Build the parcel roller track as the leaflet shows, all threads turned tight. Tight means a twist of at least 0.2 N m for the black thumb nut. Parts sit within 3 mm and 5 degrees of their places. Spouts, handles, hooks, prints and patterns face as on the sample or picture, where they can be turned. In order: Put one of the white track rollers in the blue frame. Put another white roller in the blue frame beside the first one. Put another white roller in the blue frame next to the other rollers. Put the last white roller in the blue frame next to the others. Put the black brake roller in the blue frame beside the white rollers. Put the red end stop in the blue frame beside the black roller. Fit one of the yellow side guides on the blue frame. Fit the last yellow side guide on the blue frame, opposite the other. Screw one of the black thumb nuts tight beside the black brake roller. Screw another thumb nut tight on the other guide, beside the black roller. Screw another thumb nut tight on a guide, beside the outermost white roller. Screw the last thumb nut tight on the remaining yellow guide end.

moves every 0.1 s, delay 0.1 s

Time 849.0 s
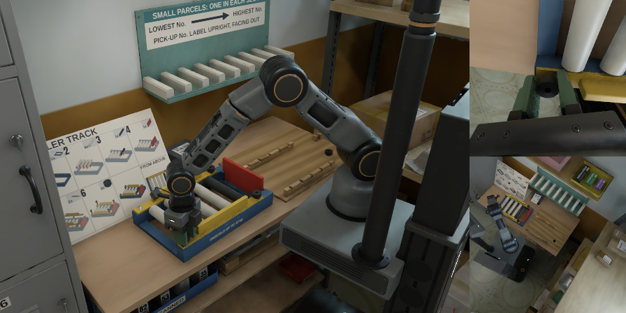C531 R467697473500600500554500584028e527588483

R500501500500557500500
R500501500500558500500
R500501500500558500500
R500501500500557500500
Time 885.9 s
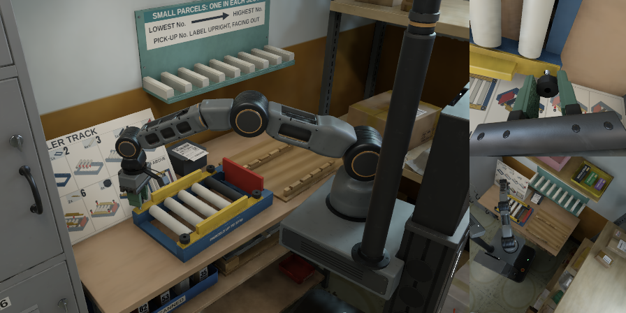C531 R430693510499600501470500405028e510617500

R500507500
R500506500
R500506500
R500506500
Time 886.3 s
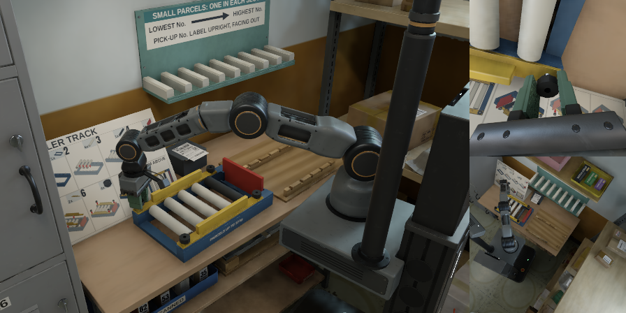C531 R430696510500600501471500404028e510619500

R500504500
hold
hold
R500502500500523500500
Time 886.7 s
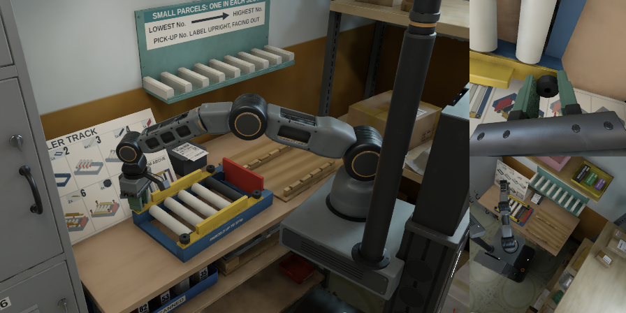C531 R430697510500600500471500404028e509619500

R500502500500546500500
R500502500500556500500
R500502500500557500500
R500502500500558500500
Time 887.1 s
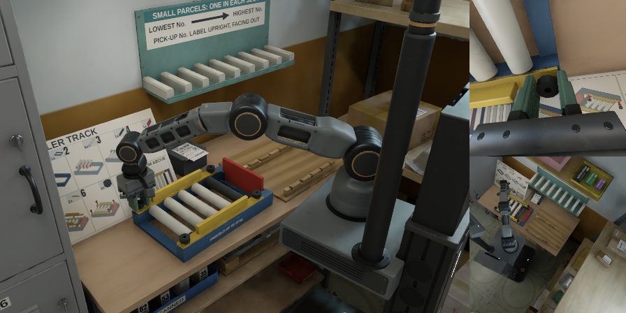C531 R430697510499600500421500438028e509619500

R500502500500558500500
R500502500500558500500
R500501500500558500500
R500501500500558500500
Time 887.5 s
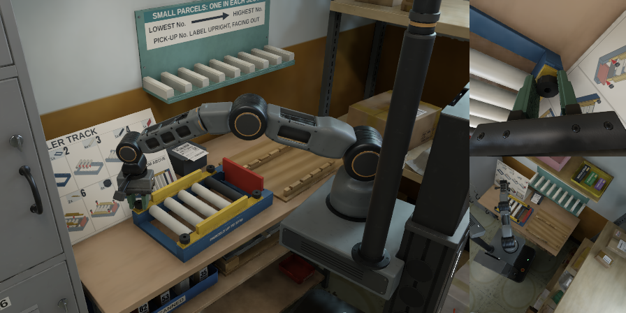C531 R430697510500600501401499516028e509619500

R500501500500558500500
R500501500500557500500
R500501500500557500500
R500501500500557500500
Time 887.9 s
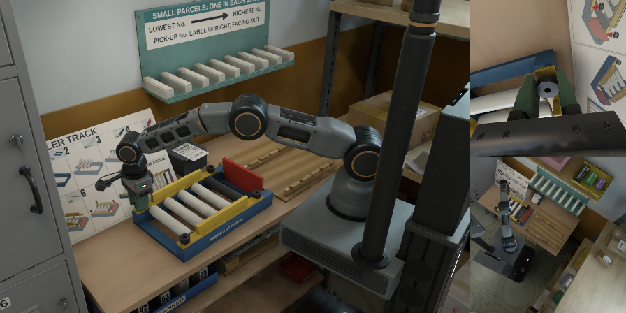C531 R430697510500600501445499583028e509619500

R500501500500557500500
R500501500500557500500
R500501500500558500500
R500501500500558500500
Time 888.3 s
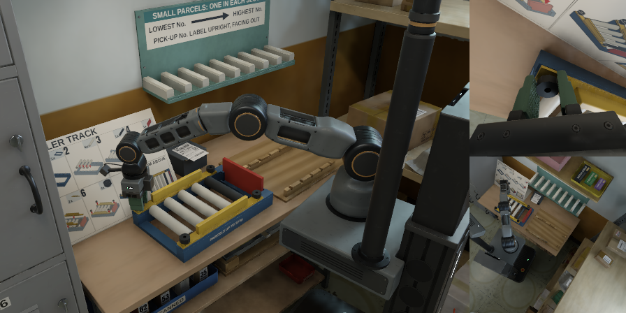C531 R430697510500600501523499597028e509620500

R500501500500557500500
R500501500500557500500
R500501500500557500500
R500501500500557500500
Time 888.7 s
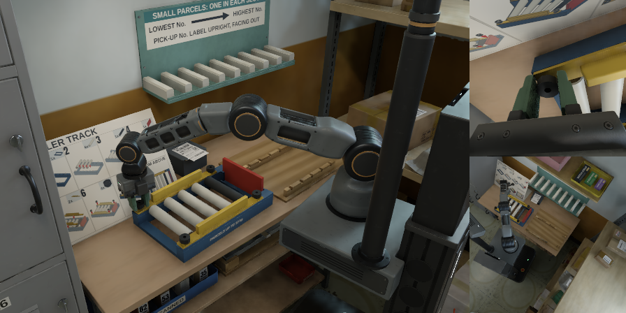C531 R430697510500600500587500548028e509620500

R500501500500557500500
R500500500500557500500
R500500500500557500500
R500500500500558500500
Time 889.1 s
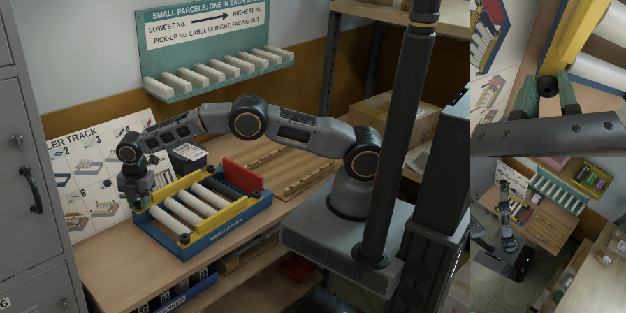C531 R430697510500600500595500469028e509620500

R500500500500558500500
R500500500500557500500
R500500500500554500510
R500500500500541500508
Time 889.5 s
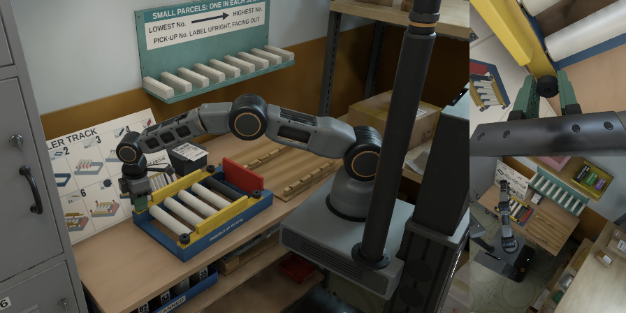C531 R430697510500600500542500409028e509619500

R500500500500526500500
R500500500500512500500
hold
hold
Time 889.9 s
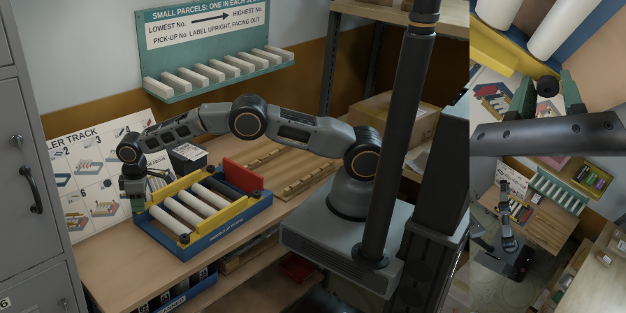C531 R430697510500600500510500401036e509619500

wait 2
R500500500500478500500
R500500500500456500500
R500500500500446500500
R500500500500446500500
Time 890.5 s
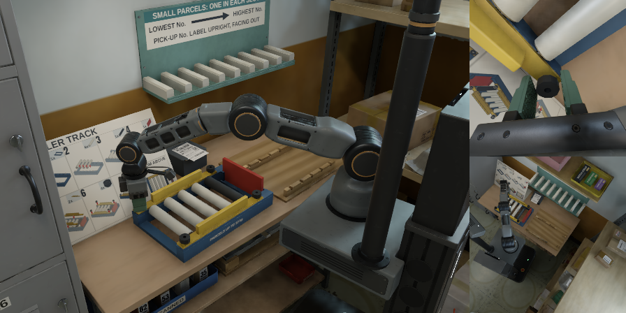C531 R430697510500600500540500408036e509619500

R500500500500445500500
R500500500500445500500
R500500500500445500500
R500500501500445500500
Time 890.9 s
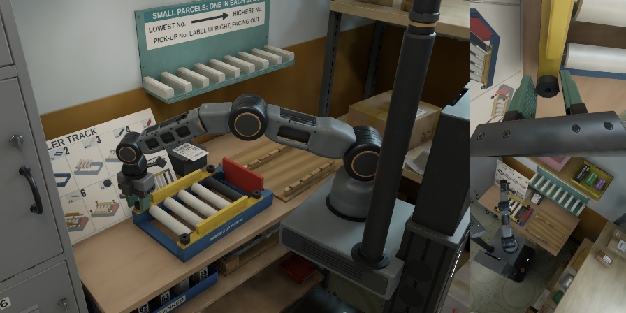C531 R430697510500600500593500463036e509620500

R500500501500445500500
R500499500500445500500
R500499500500445500500
R500500500500445500500
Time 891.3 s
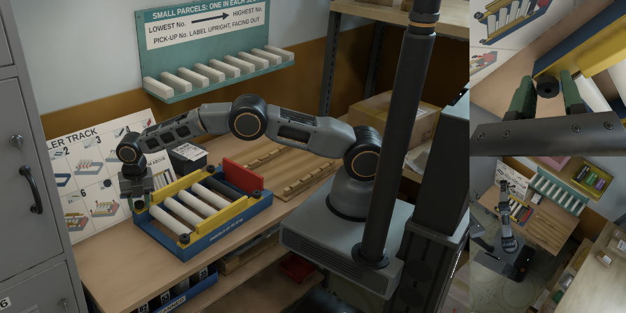C531 R430697510500600501592500540036e509620500

R500500500500445500500
R500500500500446500500
R500500500500446500500
R500500500500445500500
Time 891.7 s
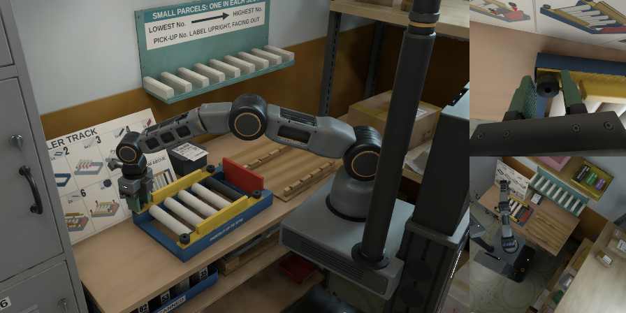C531 R429697510499600500536500593036e509619500

R500500500500445500500
R501499500500445500500
R501500500500445500500
R500500500500445500500
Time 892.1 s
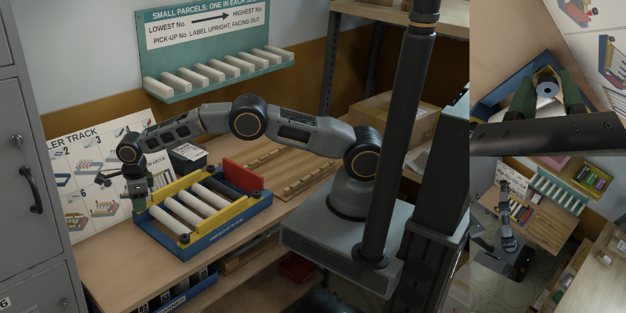C531 R430697510500600500459500591036e509619500

R500500500500445500500
R500500500500448500493
R500500500500461500500
R500500500500475500500
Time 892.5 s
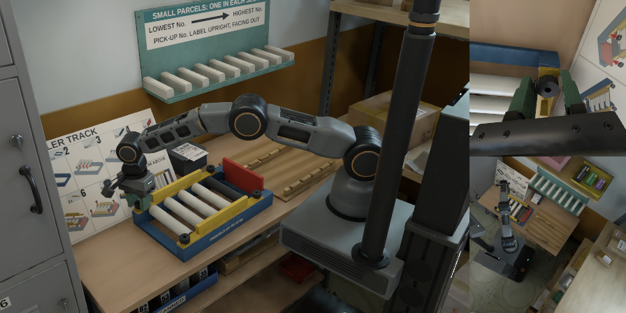C531 R430697510500600500407500536036e509619500

R500500500500488500500
hold
R500500500500500500493
hold
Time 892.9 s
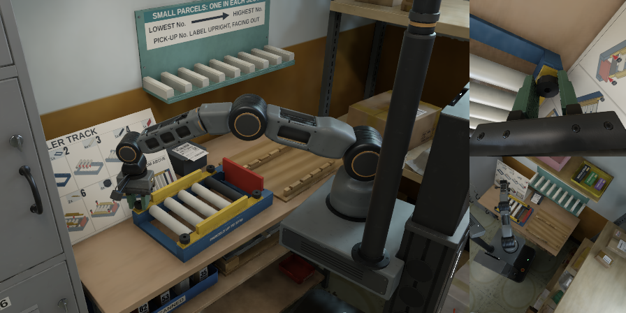C531 R430697510500600500401500514029e509620500

R500500501500500500493
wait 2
R500500500501522500500
R500500500501544500500
R500500500500554500500
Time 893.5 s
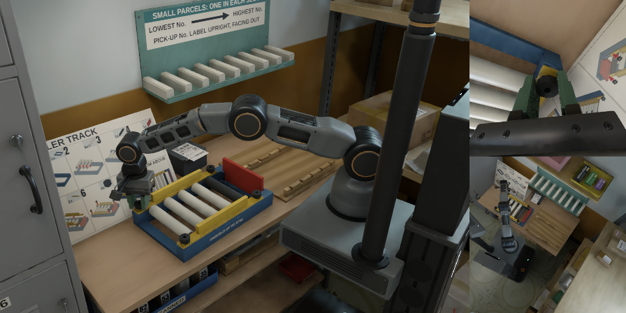C531 R430697510500600500403500524028e509620500

R500500500500555500500
R500500500500555500500
R500500500500555500500
R500500500500555500500
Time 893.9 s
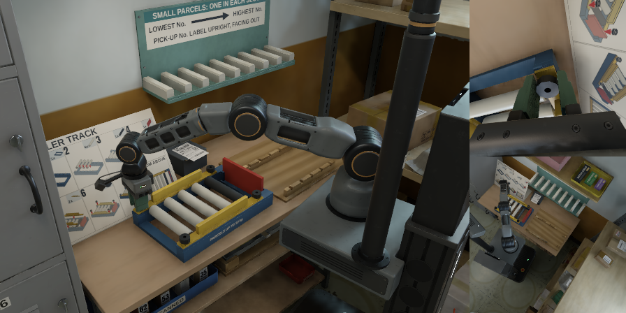C531 R430697510500600500449500586028e509620500

R500500500500555500500
R500500500500555500500
R500500500500555500500
R500500500500555500500
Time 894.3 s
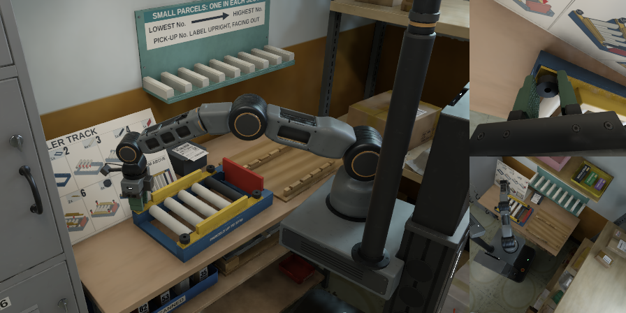C531 R430697510500600500525500597028e509620500

R500500500500555500500
R500500500500555500500
R500500500500555500500
R500500500500555500500
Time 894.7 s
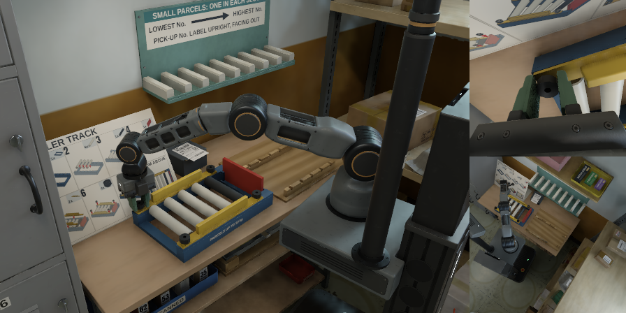C531 R430698510500600500587500550028e509619500

R500500500500555500500
R500500500500555500500
R500500500500555500500
R500500500500555500500
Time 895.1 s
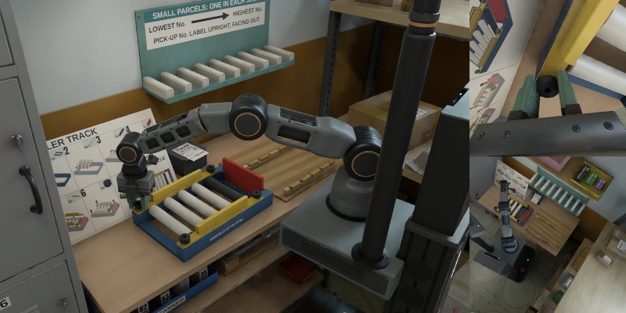C531 R430698510500600501596501474028e509619500

R500500500500555500500
R500500500500555500500
R500500500500552500510
R500500500500540500508
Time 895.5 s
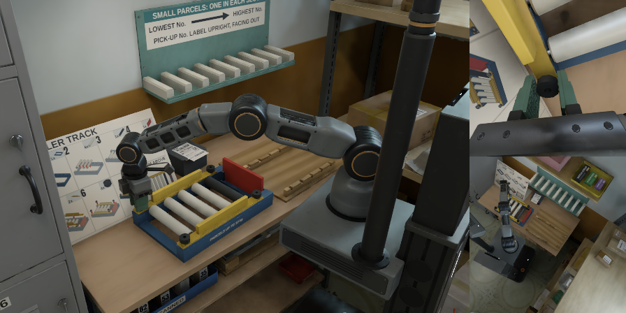C531 R430698510500600501549501413028e509619500

R500500500500525500500
R500500500500511500500
hold
hold
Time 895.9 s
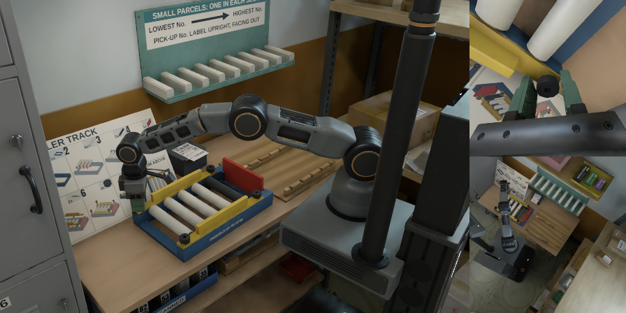C531 R430698510500600501510501401036e509620500

R500500500500500500500
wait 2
R500499500500478500500
R500499500500456500500
R500500500500446500500
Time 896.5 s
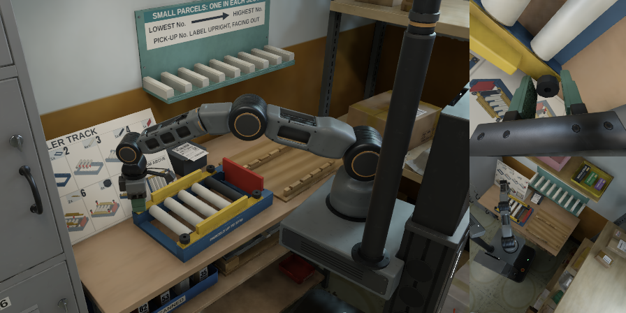C531 R430697510500600501530501405036e509620500

R500500500500446500500
R500500501500446500500
R500500501500445500500
R500500500500445500500
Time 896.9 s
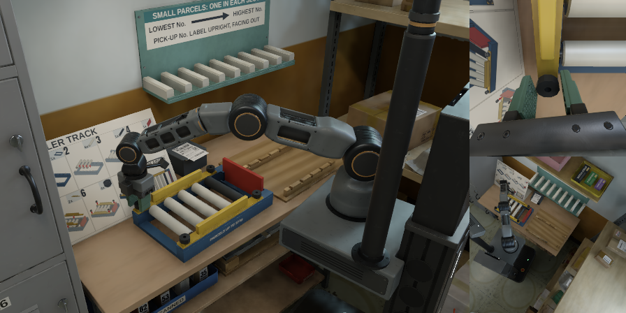C531 R430697510500600501588501453036e509619500

R500500500500445500500
R500499500500446500500
R500500500500446500500
R500500500500445500500
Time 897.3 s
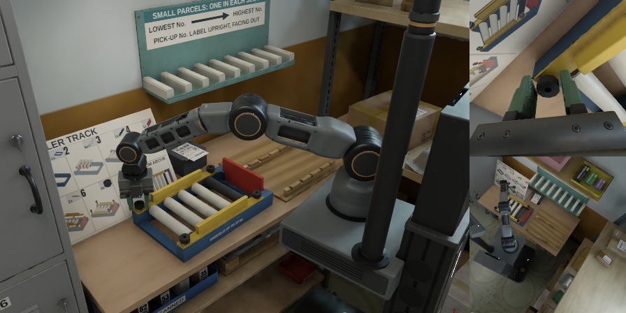C531 R429697510499600501596501529036e509619500

R500500500500445499500
R501500500500446499500
R500500500500446500500
R500500500500445500500
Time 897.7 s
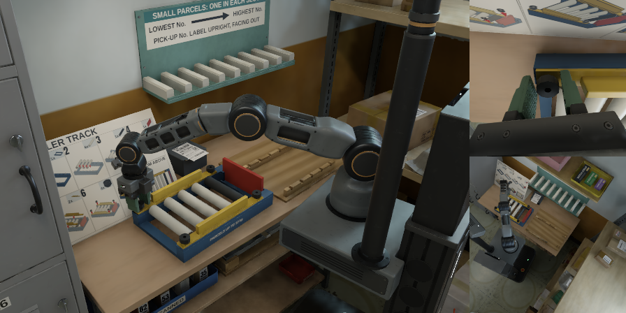C531 R430698510500600500547500588036e509620500

R500499500500445500500
R500500500500445500500
R500500500500446500500
R500500500500446500500
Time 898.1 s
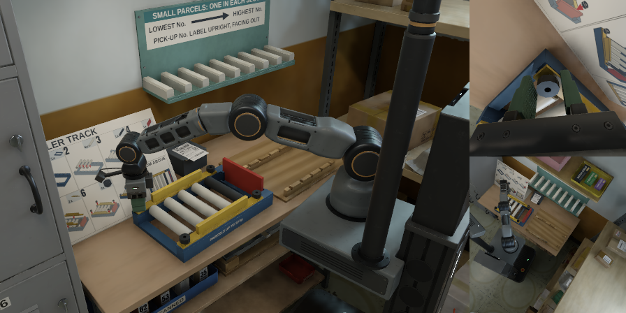C531 R430697510500600501470499595036e509620500

R500500500500445500500
R500500500500445500500
R500500500500448500493
R500500500500461500500
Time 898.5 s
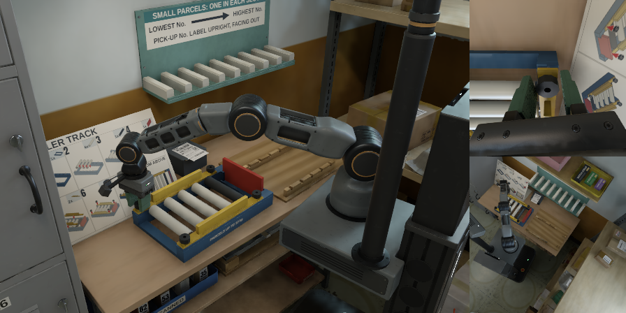C531 R429697510500600501412500547036e509620500

R500500500500475500500
R500500501500488500493
R500500501
hold
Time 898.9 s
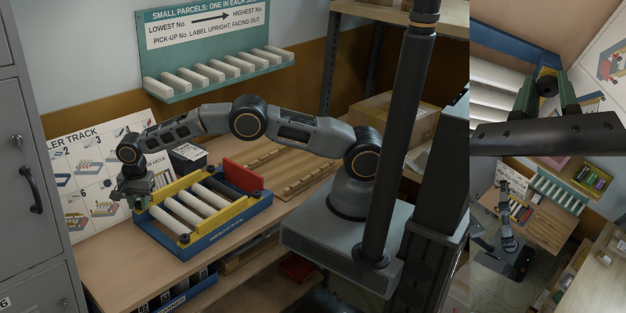C531 R430697510500600500401500516028e509620500

R500500501500501500493
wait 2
R500500501500522500500
R500500501500543500500
R500500501500554500500
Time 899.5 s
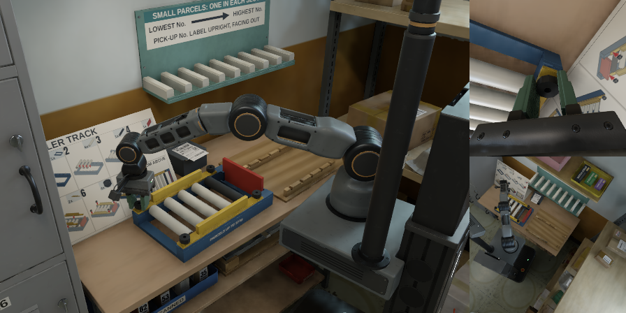C531 R430698510500600500404500527028e509620500

R500500501500555500500
R500500501500555500500
R500500501500555500500
R501500500500555500500
